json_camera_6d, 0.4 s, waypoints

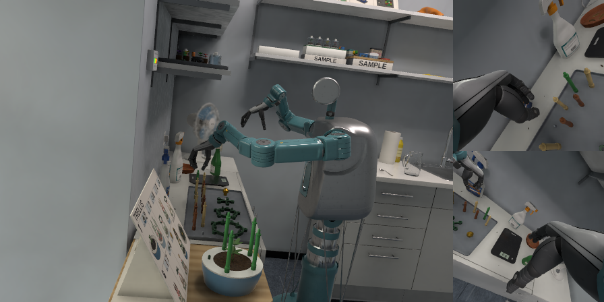R 147 -132 2011, -12 97 20, -99 -14 6, 96, tips 15 -12 123, 21 106 124, 4 106 125. L -125 73 1720, -16 97 21, 95 21 -25, 21, tips 15 -29 124, 21 -64 125, 4 -65 125. Base. Camera 607, 12 -97 -20
{"right": {"position": [0.147, -0.132, 2.011], "rotation": [-0.090, 0.192, -0.977, -0.989, -0.137, 0.064], "gripper": 0.096, "thumb": [0.015, -0.012, 0.123], "index": [0.021, 0.106, 0.124], "middle": [0.004, 0.106, 0.125]}, "left": {"position": [-0.125, 0.073, 1.720], "rotation": [0.287, -0.155, 0.945, 0.945, 0.206, -0.253], "gripper": 0.021, "thumb": [0.015, -0.029, 0.124], "index": [0.021, -0.064, 0.125], "middle": [0.004, -0.065, 0.125]}, "base": [0.000, 0.000, 0.000]}

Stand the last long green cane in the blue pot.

{"right": {"position": [0.147, -0.132, 2.011], "rotation": [-0.090, 0.191, -0.977, -0.988, -0.137, 0.064], "gripper": 0.096, "thumb": [0.015, -0.012, 0.123], "index": [0.021, 0.106, 0.124], "middle": [0.004, 0.106, 0.125]}, "left": {"position": [-0.125, 0.072, 1.720], "rotation": [0.271, -0.161, 0.949, 0.949, 0.207, -0.236], "gripper": 0.021, "thumb": [0.015, -0.029, 0.124], "index": [0.021, -0.065, 0.125], "middle": [0.004, -0.065, 0.125]}, "base": [0.003, -0.018, 0.000]}
